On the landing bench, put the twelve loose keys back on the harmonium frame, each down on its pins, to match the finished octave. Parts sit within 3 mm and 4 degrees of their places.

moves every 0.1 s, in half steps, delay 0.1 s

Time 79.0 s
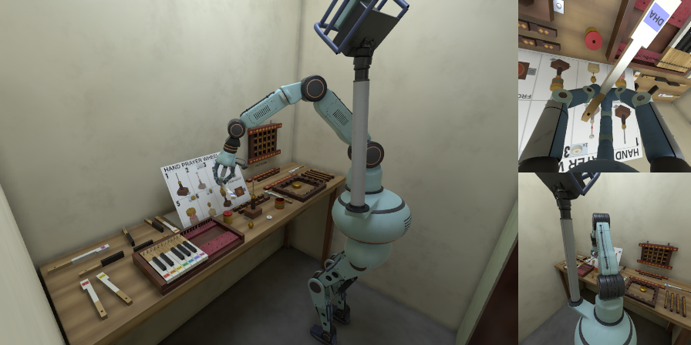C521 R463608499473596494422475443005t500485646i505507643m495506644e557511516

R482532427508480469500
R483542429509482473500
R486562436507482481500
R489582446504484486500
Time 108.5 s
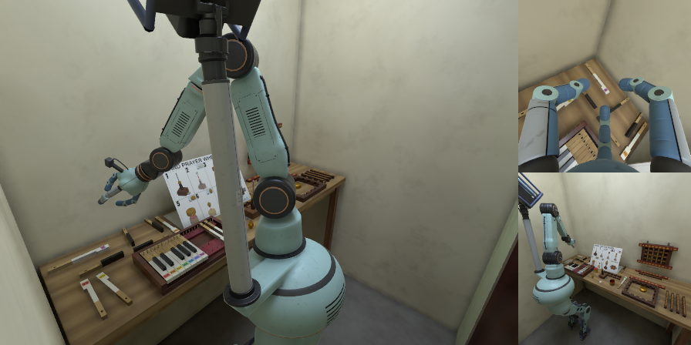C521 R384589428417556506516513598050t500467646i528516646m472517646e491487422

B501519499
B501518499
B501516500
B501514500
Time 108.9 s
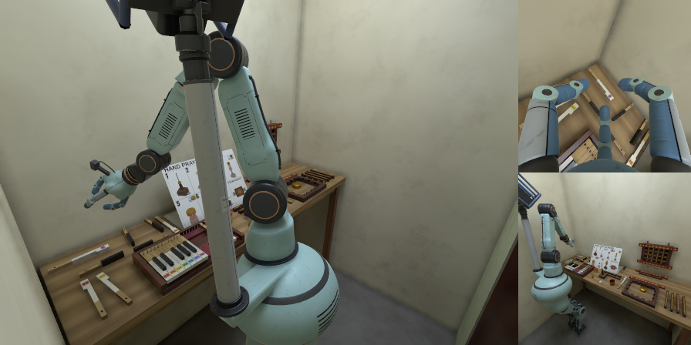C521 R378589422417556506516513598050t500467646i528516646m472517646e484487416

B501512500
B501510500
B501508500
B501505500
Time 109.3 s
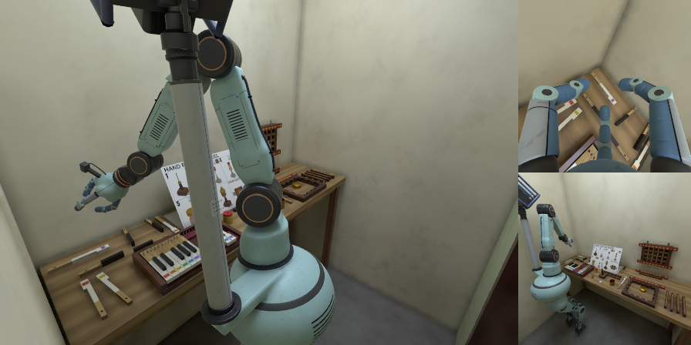C521 R374589418417556506516513598050t500467646i528516646m472517646e481487412

B500503500
hold
hold
hold
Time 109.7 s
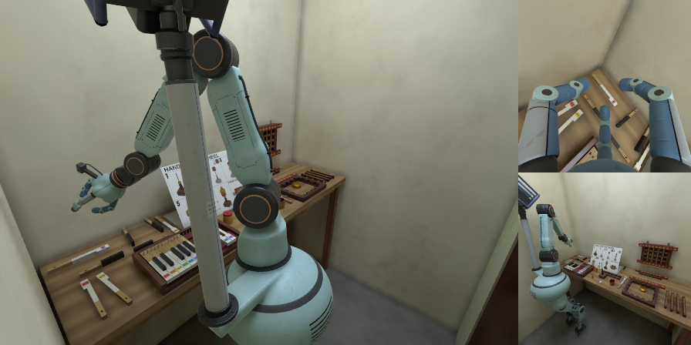C521 R373589417417556506516513598050t500467646i528516646m472517646e479487411

hold
R493502502503498497500
R482510504507494489500
R467534508515486481500
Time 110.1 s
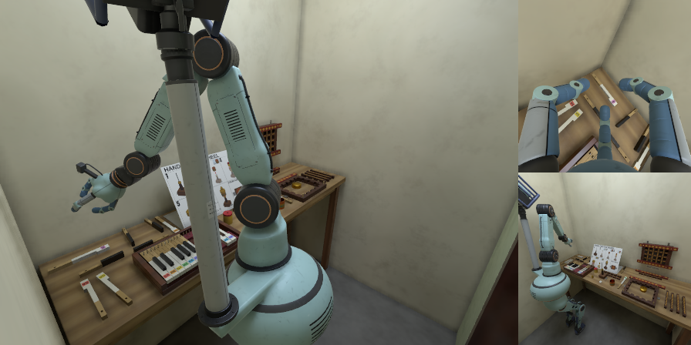C521 R372589417418556506516512598050t500467646i528516646m472517646e479487411

R451560514522478471500
R441582520527472462500
R438592523528468458500
R441592522526464457500
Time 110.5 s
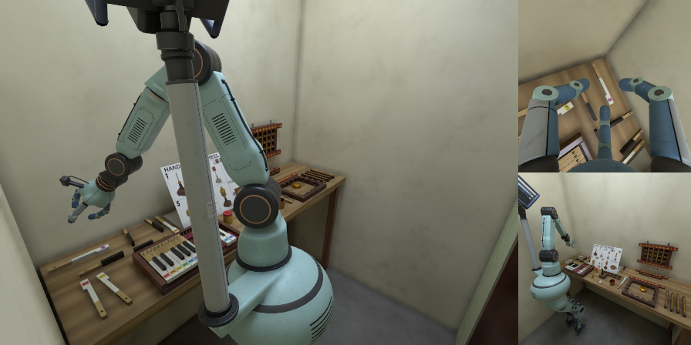C521 R363602420431572504501495600050t500467646i528516646m472517646e465493413

R445588521521462458500
R449582522519460459500
R453576523517458459500
R457568524513460460500
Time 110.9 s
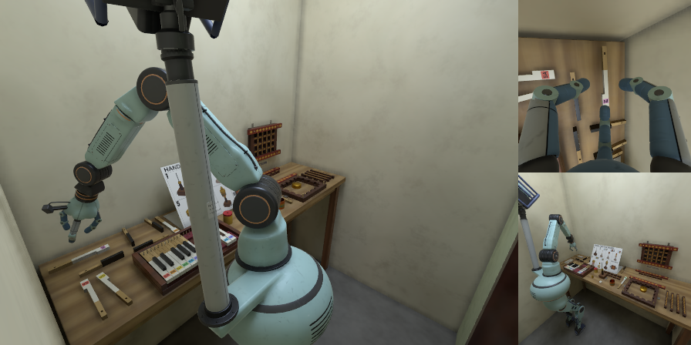C521 R351622424456590502469483593050t500467646i528516646m472517646e443509417

R458562524510462461500
R461558523507464465500
R466548520504468468500
R475538518503474474500
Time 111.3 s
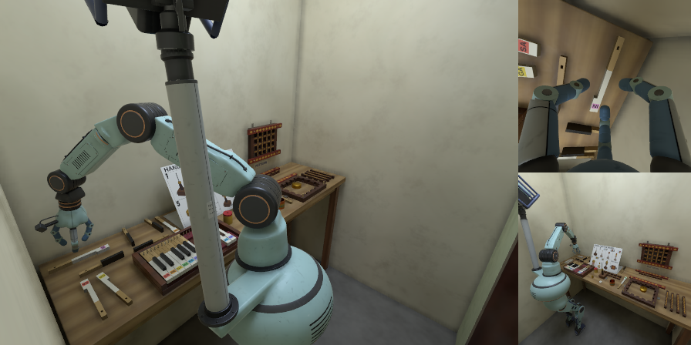C521 R343636429484599501439490578050t500467646i528516646m472517646e426530419

R480530513501480482500
R488524507499488489500
R495518503499494496500
R498510501501498498500
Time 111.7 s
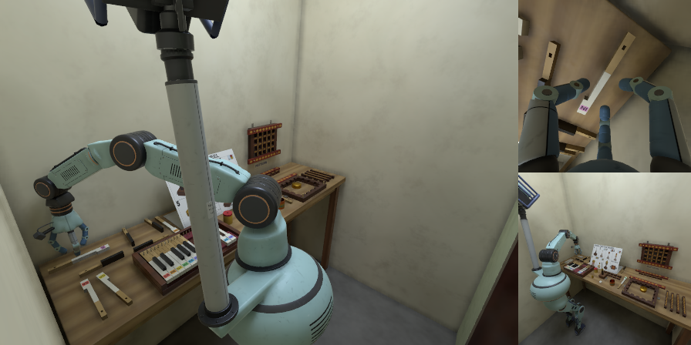C521 R339644432499600500426500567050t500467646i528516646m472517646e419549420

hold
hold
hold
hold
R499512498t500504500i496498500m504497500
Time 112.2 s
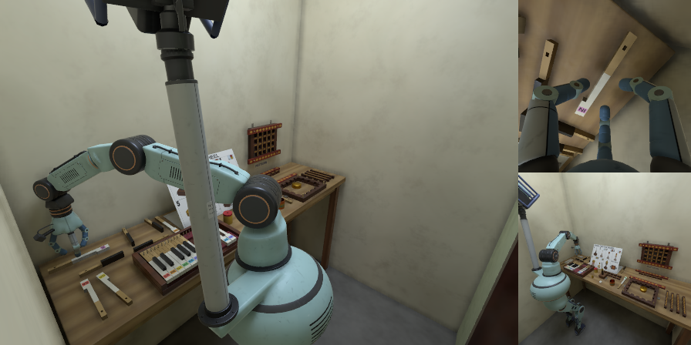C521 R338645432500600500425500567050t500467646i528516646m472517646e418551420

R497526495
R497534497502502501500t500504500i496498500
R496530499t500504500i496498500m504498500
R500522500t500504500i496498500m504498500
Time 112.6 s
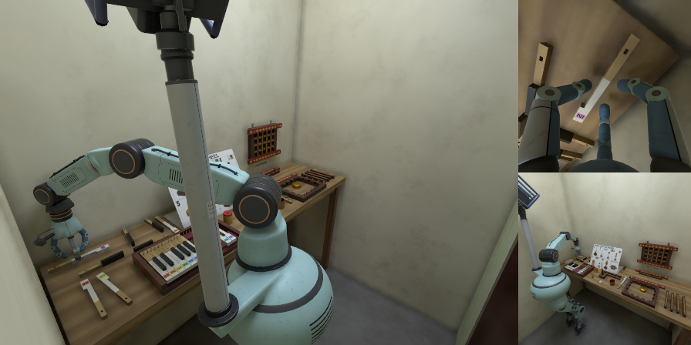C521 R338650431500600500426500567042t500470646i525515646m475514646e417554419

R500516500t500504500i496498500m504498500
R500508500t500504500i496498500m504498500
Rt500504500i496498500m504498500
Rt500504500i496497500m504498500
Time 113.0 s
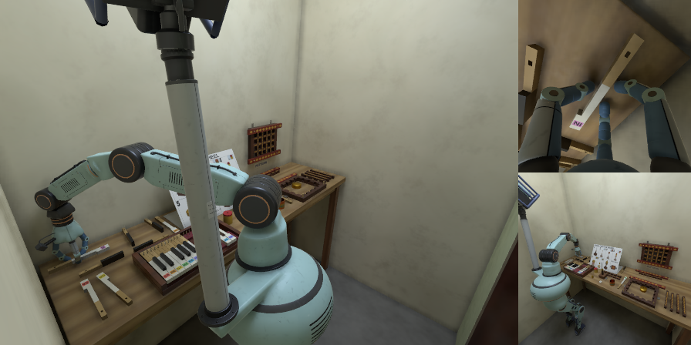C521 R338653431500600501426500567033t500475646i521512646m479512646e416556419

Rt500504500i496497500m504498500
Rt500504500i496497500m504497500
Rt500504500i496498500m504497500
Rt500504500i496498500m504497500
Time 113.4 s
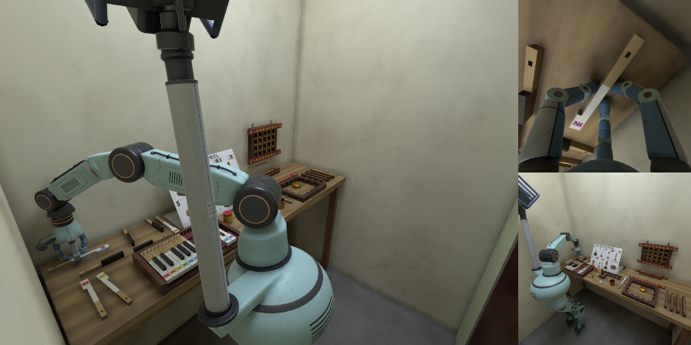C521 R338653431500600501426500567022t500480646i516509647m484510646e416556419

Rt500499500i496497500m504497500
Rt500504498i495496497m506497497
Rt500515493i483490489m517490489
Rt500525486i475485480m525485480
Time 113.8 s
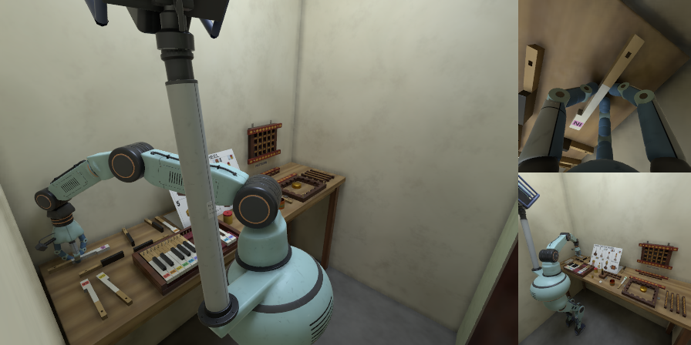C521 R338653431500600501426500567016t500481647i512508647m488508647e416556419

Rt500526485i475483479m525483479
R500498500i478484481
R500494500
R500486500
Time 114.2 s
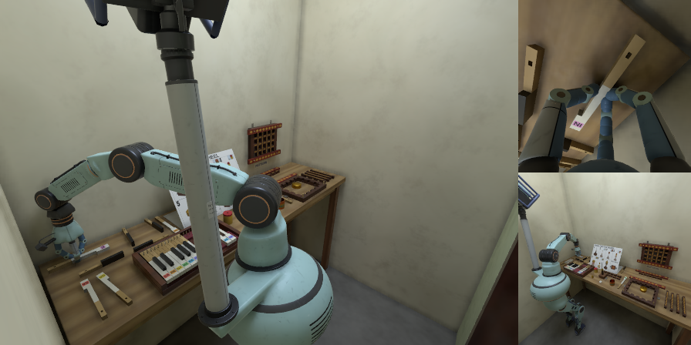C521 R338653431500600501426500567007t500483646i505507643m495507643e416556419

R500478500
R500476500
R500480500
R500490500
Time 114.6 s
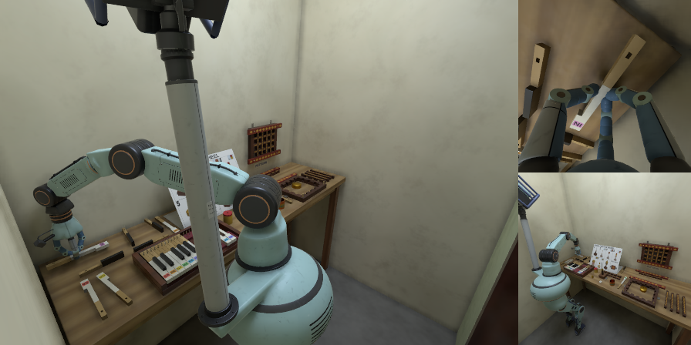C521 R338650431500600501426500567007t500483646i505507643m495507643e417553419

R500496500
hold
hold
R501492502499500502500
R506484508500502506500
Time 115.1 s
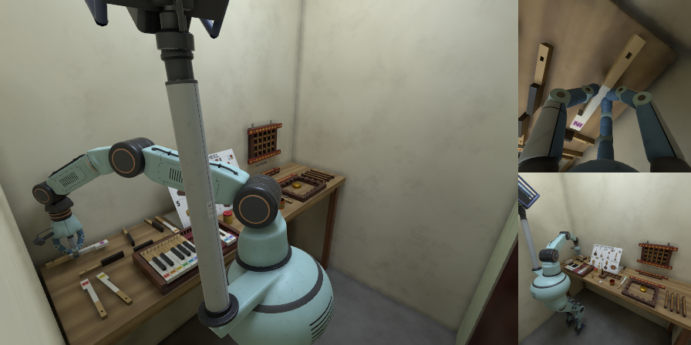C521 R338648431500600501426500567007t500483646i505507643m495507643e417553419

R513478520500508515500
R520474532500512523500
R530468545502516532500
R540462554504522538500
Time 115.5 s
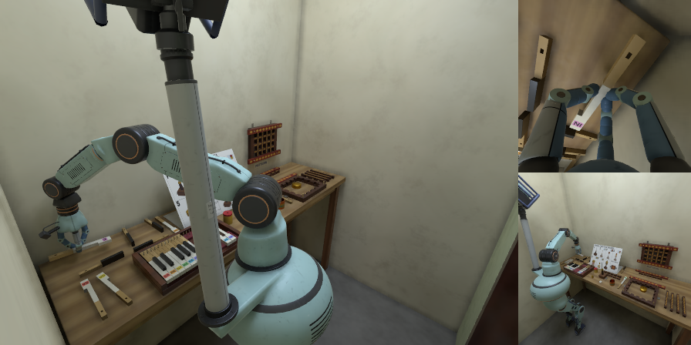C521 R340644435489599501430492571007t500483646i505507643m495507643e422541422

R549452558503524542500
R554444562505526543500
R558438561507526543500
R561436557507526543500
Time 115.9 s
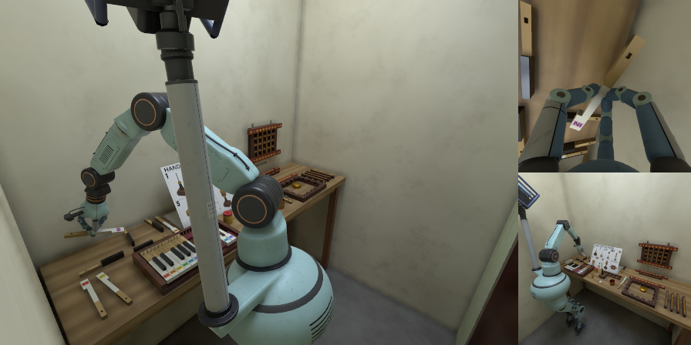C521 R349633449460591509450470581007t500483646i505507643m495507643e437519427

R563436552508526541500
R562436547508522539500
R563438545509520536500
R558442538508520531500
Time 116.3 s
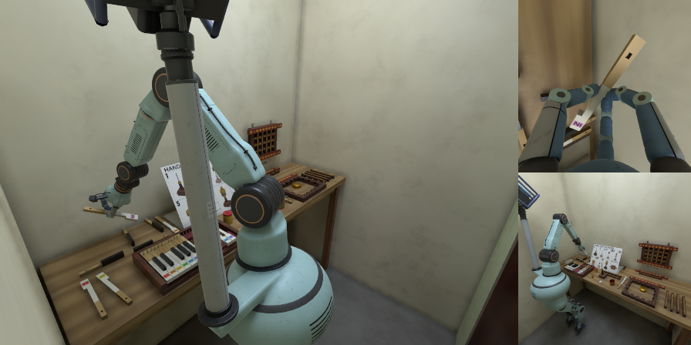C521 R362618461437574524478454586007t500483646i505507643m495507643e452504428

R552450530507518527500
R544464522507512522500
R529482514505508514500
R515498506502504507500
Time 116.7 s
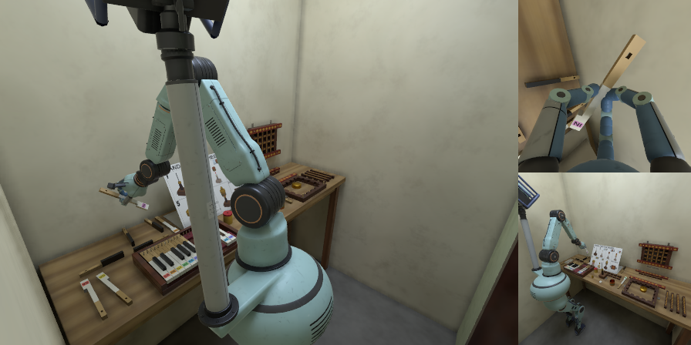C521 R374607468427558535499447585007t500483646i505507643m495507643e462498427

R503504503501502502500
hold
R500500500
hold
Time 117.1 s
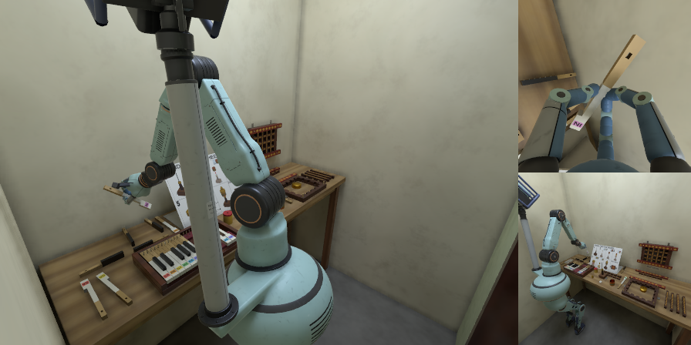C521 R376607469426555538503446584007t500483646i505507643m495507643e462498427

B499500500
B491497500
B477492500
B463488500
B454485500
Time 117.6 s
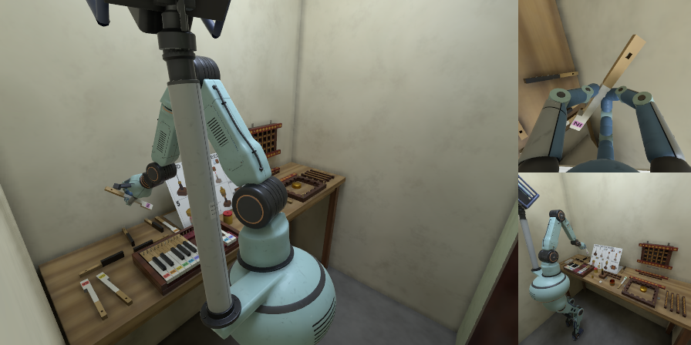C521 R379608468426556538502446584007t500483646i505507643m495507643e466498425

B453484500
B459486500
B473491501
R493504502500500500500
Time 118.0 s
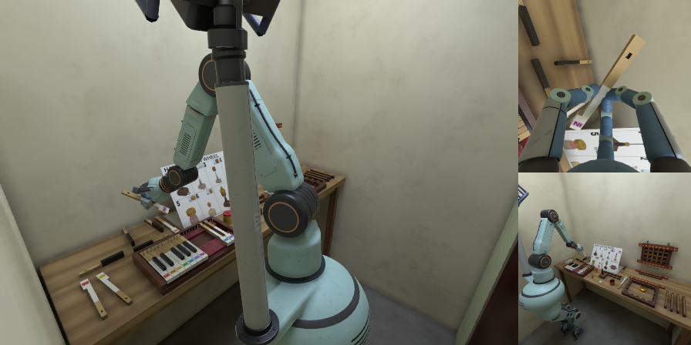C521 R399606459425555538503446584007t500483646i505507643m495507643e486498417

hold
hold
hold
hold
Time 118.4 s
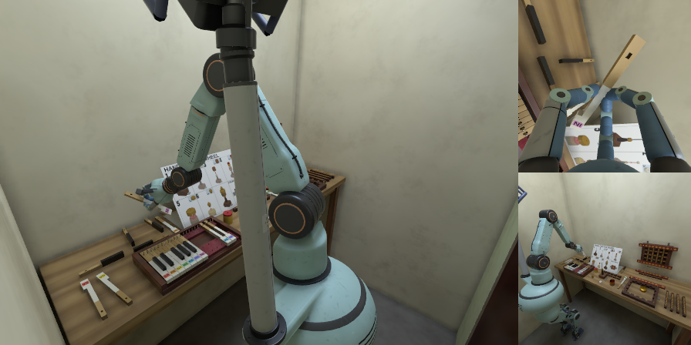C521 R401607458425555538503446584007t500483646i505507643m495507643e488498416

hold
hold
hold
hold
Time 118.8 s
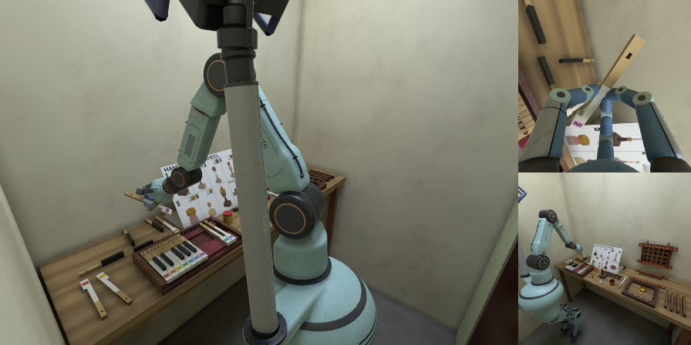C521 R401607458425555538503446584007t500483646i505507643m495507643e488498416

hold
R501492502
R507484506497502497500
R524492519492510492500
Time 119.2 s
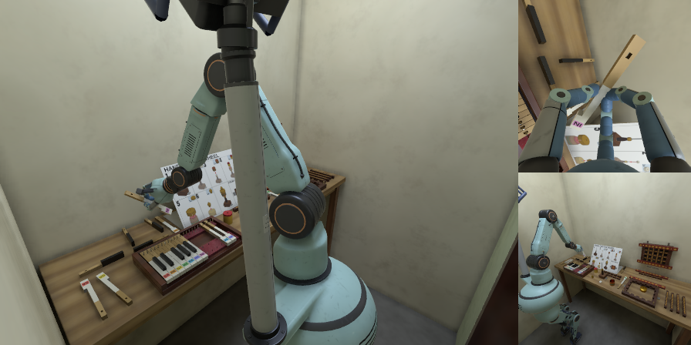C521 R401606458425555538503446584007t500483646i505507643m495507643e488497416

R545508533487516486500
R563526543482522483500
R577538547477528477500
R585544545473530476500
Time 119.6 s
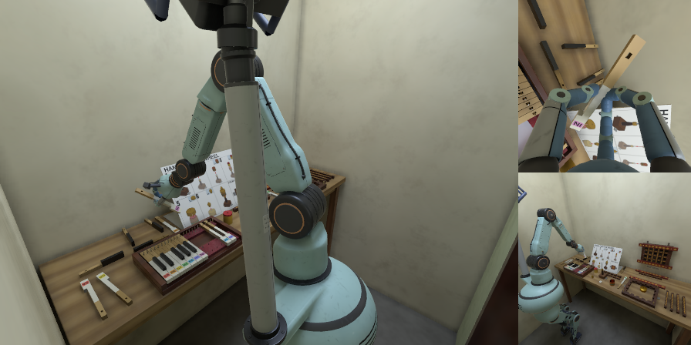C521 R410608465435565539508454588007t500483646i505507643m495507643e493495417

R589546540471530478500
R594546535469534477500
R596544529469534477500
R602544521465536476500
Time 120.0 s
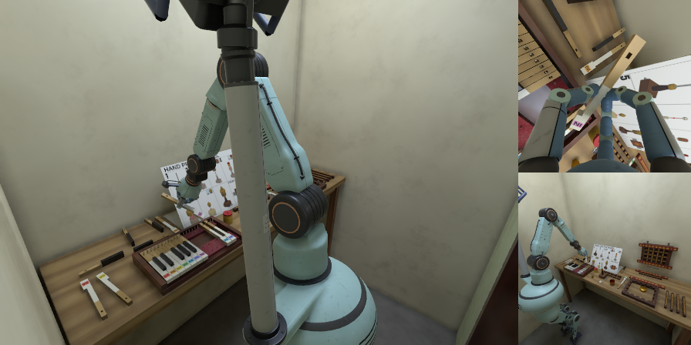C521 R430618473456583536523472593007t500483646i505507643m495507643e496495421

R608544516460540477500
R608542508458542479500
R602540498458542481500
R585540491461538484500
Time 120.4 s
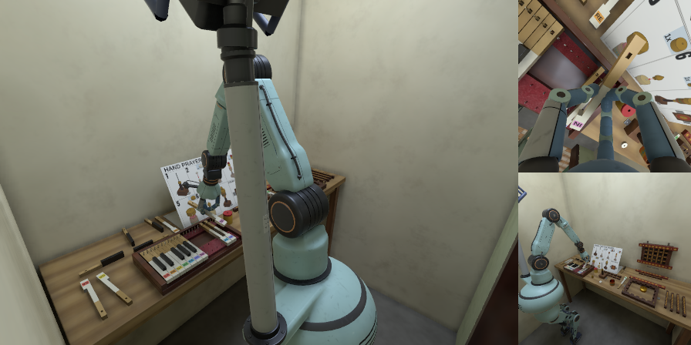C521 R453628476479596519546493588007t500483646i505507643m495507643e498497427

R565538488469532486500
R541534492480520491500
R517528498493508496500
R504516499499502498500
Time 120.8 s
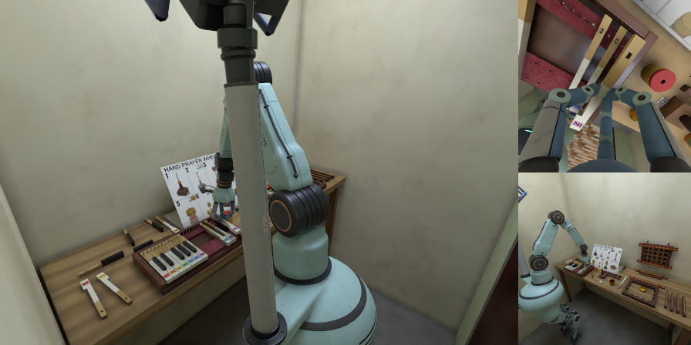C521 R468637474490600499565507575007t500483646i505507643m495507643e498501435

R501504498501500498500
R500500500
hold
hold
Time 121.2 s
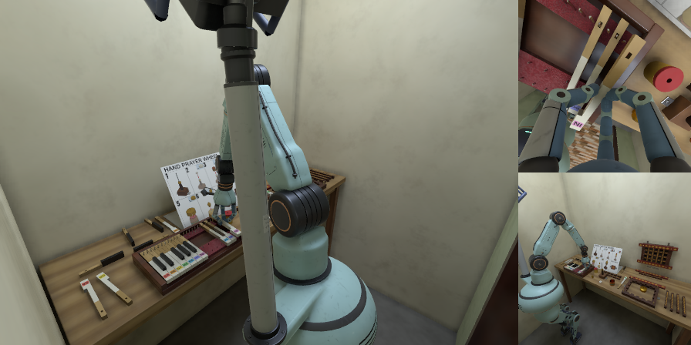C521 R469639474491600499566507575007t500483646i505507643m495507643e498502437

hold
R496502509502500499500
R492504516
R492506514502500499500
R496506507
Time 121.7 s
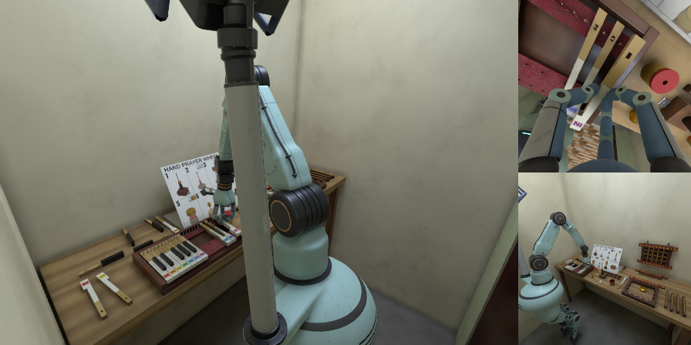C521 R468639475492600500566506575007t500483646i505507643m495507643e497503437

hold
hold
hold
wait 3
R502502499
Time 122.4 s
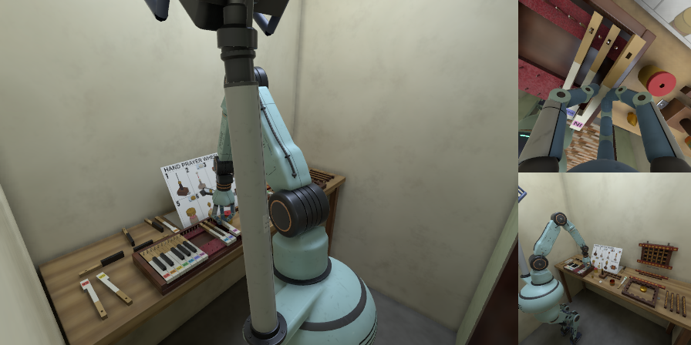C521 R467640476492600500566505575007t500483646i505507643m495507643e496504438

R502504499
R500506500
R498508499
R498510499
